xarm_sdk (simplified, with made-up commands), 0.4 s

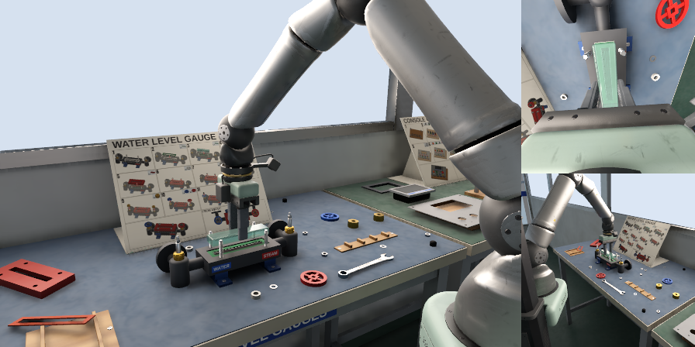R 466 -293 939, 0 0 -100, -60 80 0, 33. Camera 321 472 1262, 12 -96 -24, -99 -12 0
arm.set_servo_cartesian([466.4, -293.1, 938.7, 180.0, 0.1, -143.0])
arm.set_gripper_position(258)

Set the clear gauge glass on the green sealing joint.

arm.set_servo_cartesian([466.4, -293.8, 929.0, 180.0, 0.1, -143.1])
arm.set_gripper_position(184)
